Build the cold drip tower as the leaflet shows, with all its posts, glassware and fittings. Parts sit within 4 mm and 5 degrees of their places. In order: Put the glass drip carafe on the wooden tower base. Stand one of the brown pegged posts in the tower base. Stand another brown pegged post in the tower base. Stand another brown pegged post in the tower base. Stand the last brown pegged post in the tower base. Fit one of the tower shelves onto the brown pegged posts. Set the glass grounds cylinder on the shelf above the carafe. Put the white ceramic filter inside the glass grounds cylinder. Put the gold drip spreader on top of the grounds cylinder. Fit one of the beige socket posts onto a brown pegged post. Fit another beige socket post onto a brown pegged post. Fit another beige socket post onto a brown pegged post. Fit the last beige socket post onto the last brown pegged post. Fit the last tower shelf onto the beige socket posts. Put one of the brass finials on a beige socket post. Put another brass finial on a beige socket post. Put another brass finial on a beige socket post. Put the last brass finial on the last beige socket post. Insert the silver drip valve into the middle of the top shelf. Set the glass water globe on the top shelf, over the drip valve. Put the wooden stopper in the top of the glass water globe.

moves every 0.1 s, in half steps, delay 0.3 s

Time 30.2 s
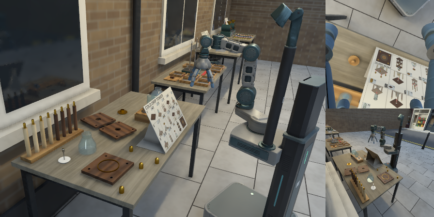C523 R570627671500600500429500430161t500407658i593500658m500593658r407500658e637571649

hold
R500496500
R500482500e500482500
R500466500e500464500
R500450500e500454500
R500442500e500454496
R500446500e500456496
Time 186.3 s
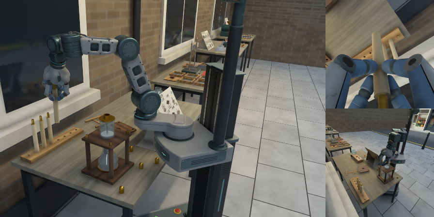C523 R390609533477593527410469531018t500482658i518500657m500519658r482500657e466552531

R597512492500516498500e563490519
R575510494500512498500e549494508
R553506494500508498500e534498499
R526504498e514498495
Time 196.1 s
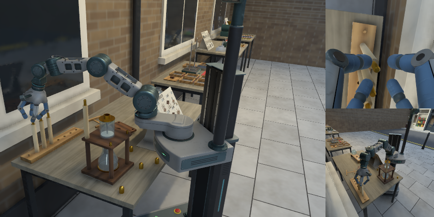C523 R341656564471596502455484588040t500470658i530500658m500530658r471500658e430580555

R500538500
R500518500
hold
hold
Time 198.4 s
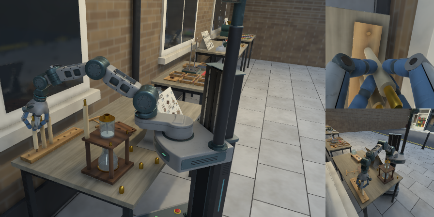C523 R342662564471596501453484587017t500482656i519500657m500518657r482500657e431578555

R581428493500480498500
R587436493500480498500
R591440496498480498500
R595444496498478498500
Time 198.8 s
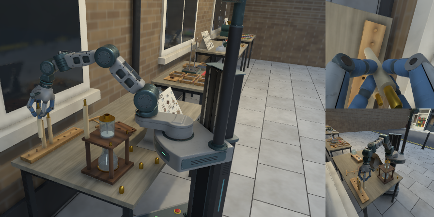C523 R354644563470595498443483580017t500482656i519500657m500518657r482500657e446562557

R595446498500478498500
R596450498500478498500
R598452498500478496500
R598452500498478496500
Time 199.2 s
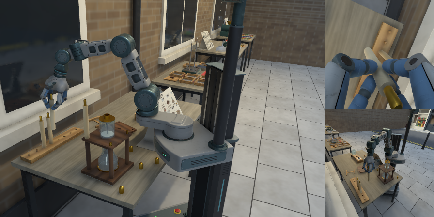C523 R373632562470595494432483571017t500482656i519500657m500518657r482500657e465552558

R598454500498480498500
R600456500498482498500
R600458498500482498500e588502505
R602464499500482498500
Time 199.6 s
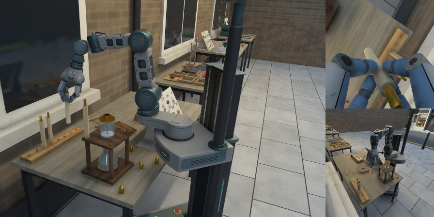C523 R394621561471595490422483560017t500482656i519500657m500518657r482500657e485548558

R604472499498482498500
R602480499498486496500
R595488498498488496500
R572494500500490498500
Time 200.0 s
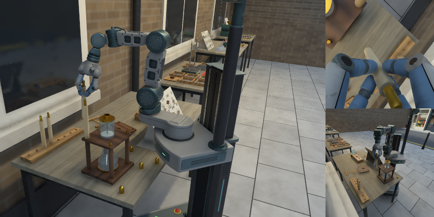C523 R415613561472595487415482550017t500482656i519500657m500518657r482500657e504549558

R550496500
R526498498498496496500
hold
hold
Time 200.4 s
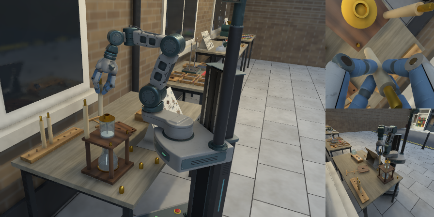C523 R432611561474595485411482543017t500482656i519500657m500518657r482500657e517553556

hold
hold
hold
R500510502
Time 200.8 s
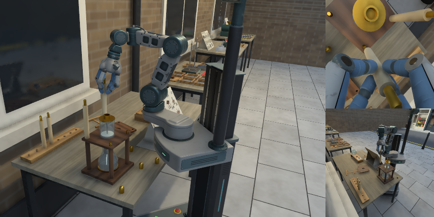C523 R435611561476596484411484542017t500482656i519500657m500518657r482500657e517552557

R500524502
R500538502
R500546502
R500542502
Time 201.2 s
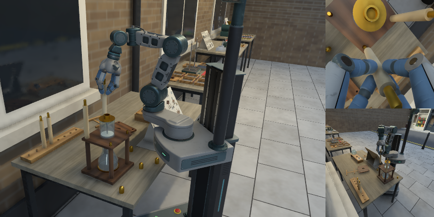C523 R435613561476596484410485542017t500482656i519500657m500518657r482500657e517553557

R502530502
R502516500
hold
hold
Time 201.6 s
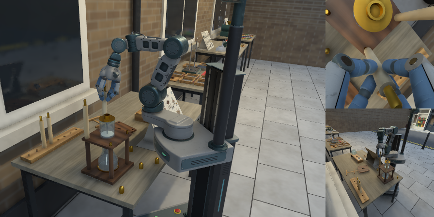C523 R434622561476596483410485542017t500482656i519500657m500518657r482500657e517553555

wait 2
R498500500
R498504500
R500508500
R500510500
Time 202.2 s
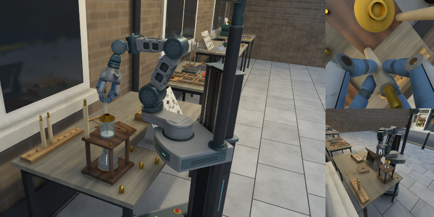C523 R435622561476596484411484542017t500482656i519500657m500518657r482500657e518553554

R500512500
R500512500
R500512500i486499493r514499493
R500510500
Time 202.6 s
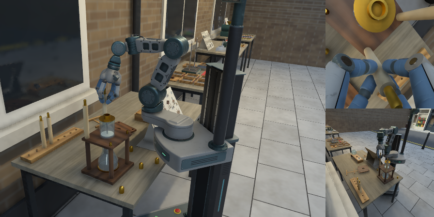C523 R434624561476596484411484542017t500482656i519500657m500518657r482500657e517553554

R500512500
R502510500i486499493r514499493
Ri486499493r514499493
Ri486499493r514499493
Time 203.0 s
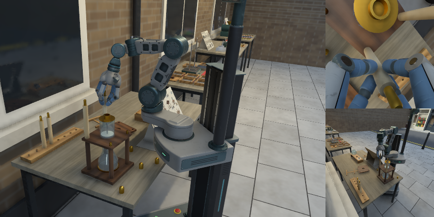C523 R434627561476596484411485542017t500482656i519500657m500518657r482500657e517553554

R498500500t500508497i486499493r514499493
Ri486499494r514499493
Ri486499494r514499493
Ri486499493r514499492
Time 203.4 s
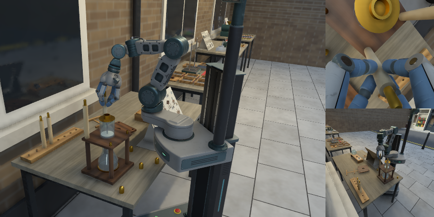C523 R434627562476596484411484542017t500482657i519500657m500518657r482500657e517553554

Ri486499493r514499493
Ri486499493r514499493
Rt500504498i492499496m500492496r508499496
Rt500501500i499500500m500499500r501500500
Rt500498500i502500500m500502500r498500500
Rt500496500i504500500m500504500r496500500
Rt500494500i505500500m500505500r494500500
R500500498i505500500m500505500
Ri503500500
Ri501500500
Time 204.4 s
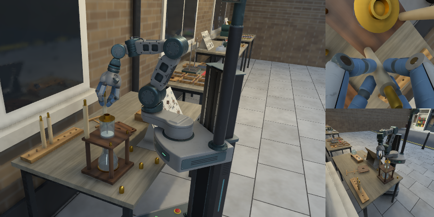C523 R434627561476596484411484542024t500478657i522500657m500521657r479500657e517553554

hold
hold
R500482500t500496500i504500500m500504500r496500500
R500460500
R500432500
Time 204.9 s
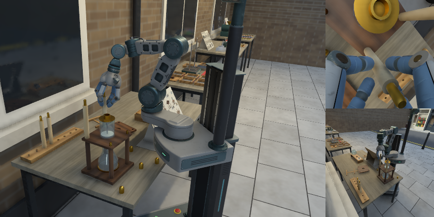C523 R434627561476596484411484542032t500475657i526500657m500525657r475500658e517554554

R500414500
R500414502
R496428504
R473454506500496500500
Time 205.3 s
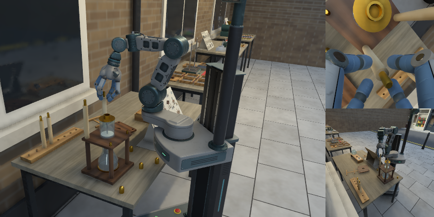C523 R434614561475596484411484542040t500471657i529500657m500529657r471500658e517553555

R449478510502492502500
R418496515504486502500
R400504520508482503500
R392512523510480503500
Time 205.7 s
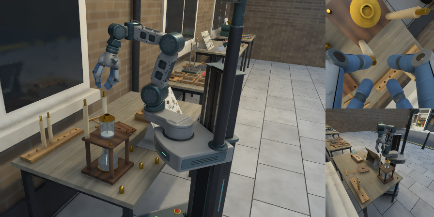C523 R429603562475596484410483539040t500471657i529500657m500529657r471500658e510550561

R390518525512480503500
R391522527514478505500
R393526529516474505500
R395532529518472505500
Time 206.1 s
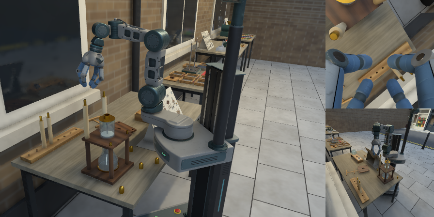C523 R408606567477596487405481525040t500471657i529500657m500529657r471500658e490548564

R397538530518472505500
R400548526518472503500
R404556520520472504500
R409566508520470504500
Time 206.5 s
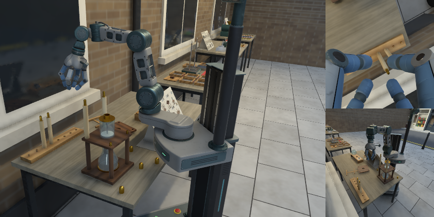C523 R386613573477597492403477504040t500471657i529500657m500529657r471500658e471551565

R414574501518470503500
R418580499516470503500
R420582497516472501500
R424580496514474501500
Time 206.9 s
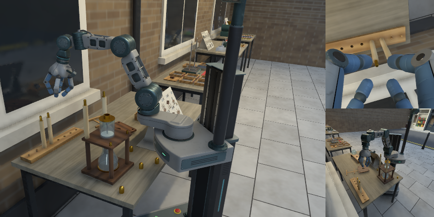C523 R367626576477597498405477480040t500471657i530500657m500529657r471500658e453559564

R428576496512476503500
R444560499508482503500
R464540499504490502500
R482518498502496502500
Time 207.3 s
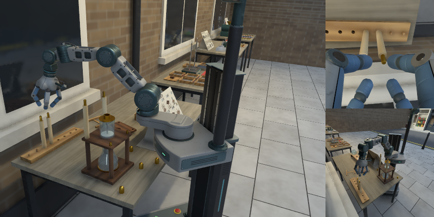C523 R351643575477597502411480460040t500471657i530500657m500529657r471500658e437572562

R494506499
hold
hold
hold
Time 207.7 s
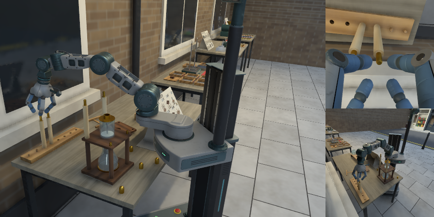C523 R346648575477597503413480455040t500471657i529500657m500529657r471500658e433578562

R498512500
R498528500
R500550500
R500568500
R500576500
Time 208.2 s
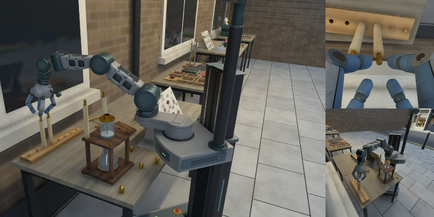C523 R346651575476597503413480455040t500471657i529500657m500529657r471500658e432579562

R500574500
R500558500
R500538500
R502518500
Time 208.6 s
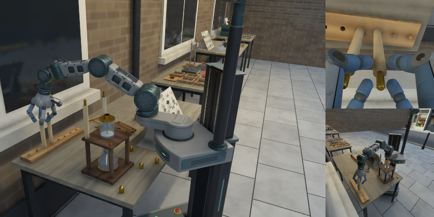C523 R346666575476597503413480455040t500471657i529500657m500529657r471500658e430583562

hold
hold
R500500500t500505500i494500500m500494500r506500500
Rt500511500i488500500m500488500r513500500
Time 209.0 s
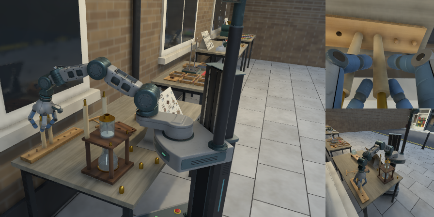C523 R346671575476597503413480455040t500471657i529500657m500529657r471500658e429584563

Rt500512500i488500500m500488500r513500500
Rt500509500i491500500r506500500
Rt500503498i495500497m500494497r505500497
Rt500505496i489500494m500489494r511500494
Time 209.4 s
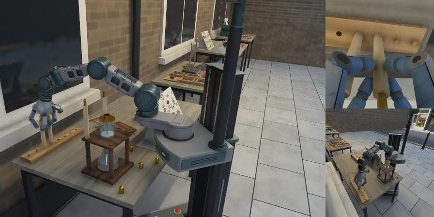C523 R346671576476597503413480455021t500480658i520500658m500520658r481500658e429584563

Rt500508494i485500491m500484491r516500491
Rm500486493r514500493
Rt500508496i486500493
hold
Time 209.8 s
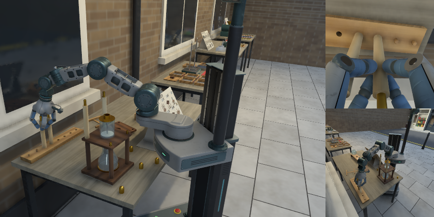C523 R346671575476597503413480455018t500481656i519500657m500518657r482500657e429584563

Rm500487493
hold
R500490500
R500474500
R502450496502496500500
R507426491500488500500
R518412477500480500500
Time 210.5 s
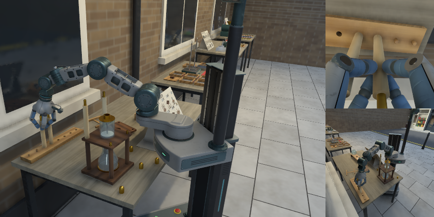C523 R346670576476597503413480455018t500482656i519500657m500518657r483500657e429583562

R533412465500474500500e542444498
R547420448500470498500e551440492
R553430438500470498500e553442488
R558438433500468498500e555444485
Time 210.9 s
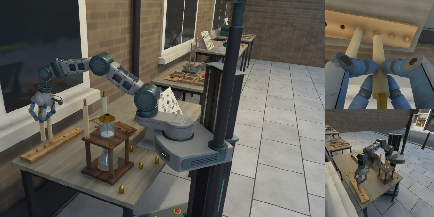C523 R349654572476597501418480447018t500482656i519500657m500518657r483500657e436574561

R562444429500466498500e558450483
R564446431498466498500e557456485
R564450429498464498500
R564450429500464498500
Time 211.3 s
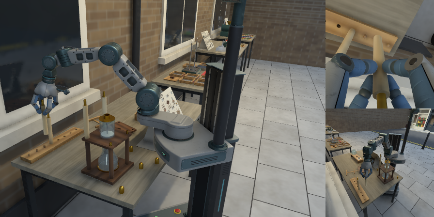C523 R360640559476597496432480429018t500482656i519500657m500518657r483500657e448562558

R566450429500464498500
R568450429498464498500
R568452431498464498500
R568454431500466498500
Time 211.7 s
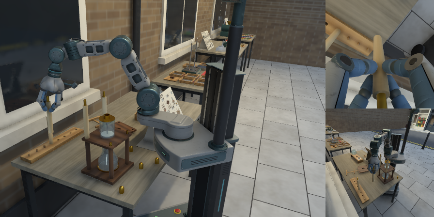C523 R373629544478597491452481415018t500482656i519500657m500518657r483500657e460554555

R570454430500466498500
R574456432500466498500
R578458436498468498500
R583462443498468498500
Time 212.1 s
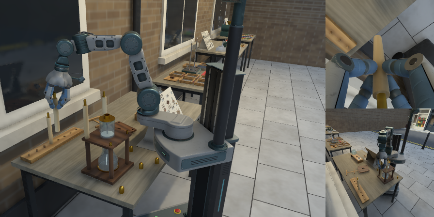C523 R387619530481597486474481405018t500482656i519500657m500518657r483500657e471550553

R590470451500470498500
R597480464500470498500
R604490479498472498500
R607500495498474498500
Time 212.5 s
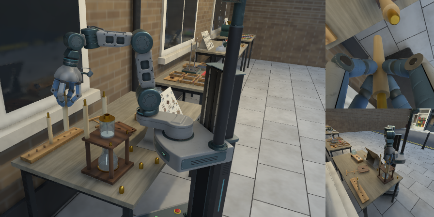C523 R404610517485597482497481402018t500482656i519500657m500518657r483500657e483548553

R608506503500476498500t500507497i486499493r513499493e571508540
R606508505500478498500
R602510507500480496500
R586508505500484496500
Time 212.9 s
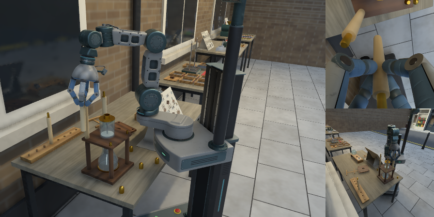C523 R426609514488597479516481403018t500482656i519500657m500518657r483500657e498549559

R564506503500488498500
R538504501
R516504501
hold
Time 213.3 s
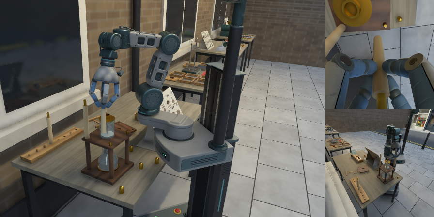C523 R445610515491597478528481406018t500481656i519500657m500518657r483500657e510552566

Ri486499492r513499493
R500500500500498498500i486499492r513499493
Ri486499492r513499493
Ri486499493r513499493
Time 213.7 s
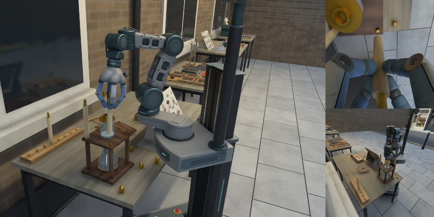C523 R449611515492597478529481406018t500481656i519500657m500518657r483500657e511553567

Ri486499493r513499493
Ri486499493m500487493r513499493
R500500498i486498493r513498493
Ri486498493r513498493
Ri486498493r513498493
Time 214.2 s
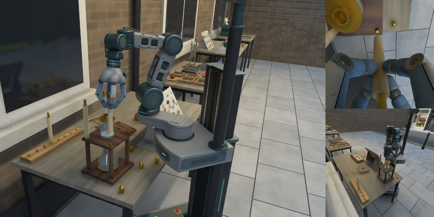C523 R449611515493597478530481407018t500481656i519500656m500518657r483500657e511552567

Ri486498493r513498494
Ri486498493r513498494
Ri486498493r513498494
Ri486498493r513498493
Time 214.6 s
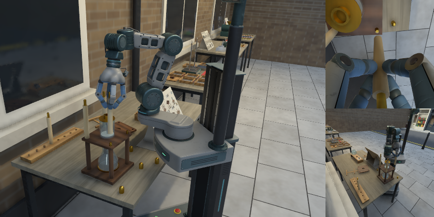C523 R449611515493597478530481407018t500481656i519500656m500518656r483500657e511552567

R500510500i486498493r513498493
R500522502i486498493r513498493
R502538502i486498493r513498493
R502546504i486498493r513498494
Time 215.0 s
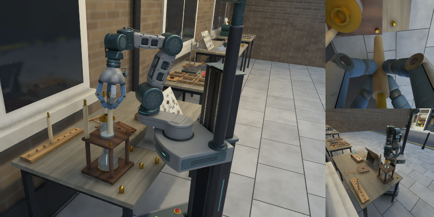C523 R449611515493597478530481407018t500481656i519500656m500518656r483500657e511552567

R502540504i486498493r513498494
R500528502i486498493r513498494
R500516500i486498493r513498493
Ri486498493r513498493
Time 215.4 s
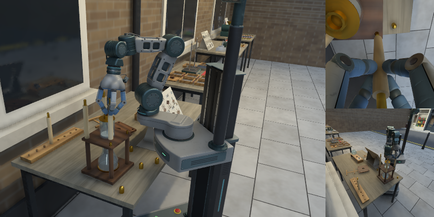C523 R449620515493597478530481407018t500481656i519500656m500518656r483500657e513554566

Ri486498493r513498493
Ri486498493r513498493
Ri486498493r513498494
Ri486498493r513498494
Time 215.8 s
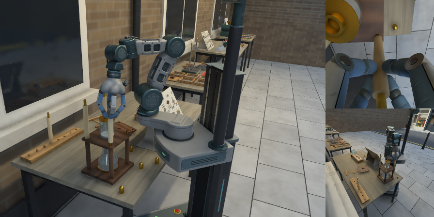C523 R449622515493597478530481407018t500481656i519500656m500518656r483500657e514554566

R498502502i486498493r513498494
Ri486498493r513498493
R498502500i486498493r513498493
R500504500i486498493r513498493
R500508500i486498493r513498494
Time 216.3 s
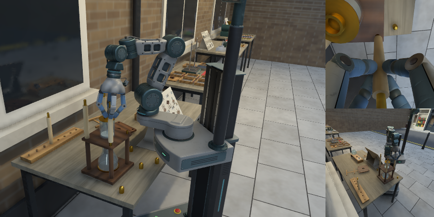C523 R449622516493597478530481407018t500481656i519500656m500518656r483500657e514554566

R500510500i486498493r513498494
R500510500i486498493r513497494
R500510500i486497493r513497494
R500510500i486497493r513497494
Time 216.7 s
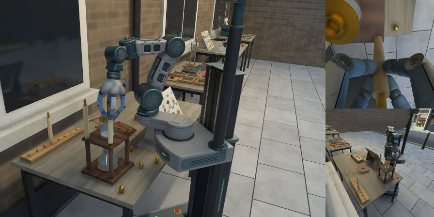C523 R448624515493597478530481407018t500481656i519500656m500518656r483500657e514554566

R500510500i486497493r513497494
R500510500i486497493r513497493
R500508500i486497493r513497493
R500504500i486497493r513497493
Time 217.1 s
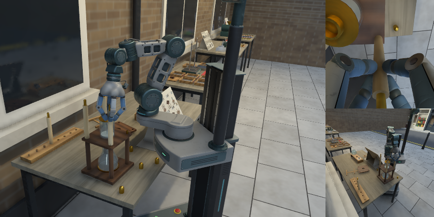C523 R448626515493597478530481407018t500481656i519500656m500518656r483500657e514554566

Ri486497493r513497494
Ri486497493r513497494
Ri486497493r513497494
Rt500506498i489498495m500490495r510498495
Rt500502499i496499498m500497498r503499498
Rt500499500i501500500m500501500r499500500
Rt500497500i503500500m500503500r497500500
R500502500t500496500i504500500m500503500r496500500
hold
Rm500503500r496500500
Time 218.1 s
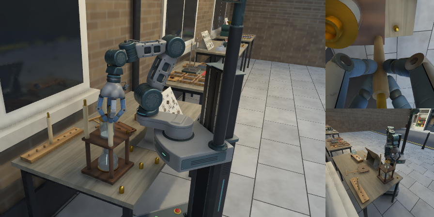C523 R448627515493597478530481407021t500480656i520500657m500520657r481500657e514554566

hold
Rt500499500i502500500m500502500
Rt500498501i502500501m500502501
Rr499500501
